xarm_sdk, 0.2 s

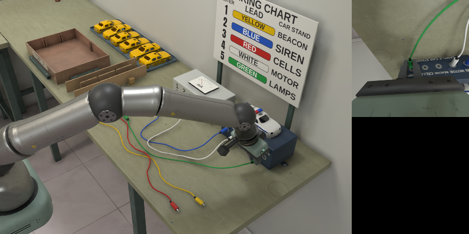R 700 -374 59, 37 -2 -93, 4 100 0, 12. Camera -21 -924 919, 47 63 -62, 80 -60 0
arm.set_servo_cartesian([699.6, -374.1, 58.5, -179.8, 21.9, 177.7])
arm.set_gripper_position(89)

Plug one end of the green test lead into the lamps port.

arm.set_servo_cartesian([705.0, -374.6, 49.5, -180.1, 22.0, 179.7])
arm.set_gripper_position(0)
